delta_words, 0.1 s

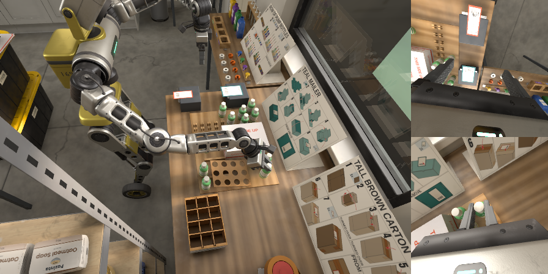R 286 816 402, 66 74 -14, -21 0 -98, 21. L 2 654 893, 0 100 0, -8 0 100, 110. Base. Camera 948, 3 84 55, 100 -4 0

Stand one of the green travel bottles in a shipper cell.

R left 19 up 32 near 25 cw 3 close 6 L right 0 B500500500
